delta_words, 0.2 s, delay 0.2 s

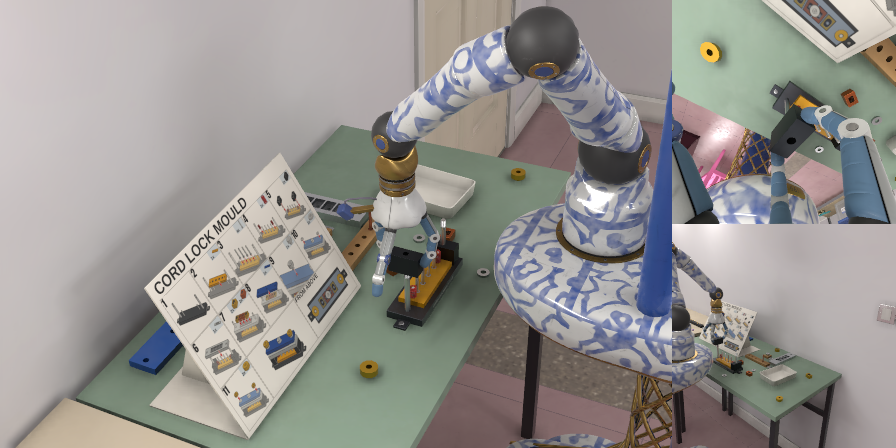R 57 1070 1412, 3 100 2, 40 -3 92, 105, tips 0 -111 126, 29 13 147, -37 11 148. Base. Camera 1209, -3 57 82, 100 5 0

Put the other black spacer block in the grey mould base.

R right 1 down 4 near 1 close 15t500499500i475496491m525497494 B500500500
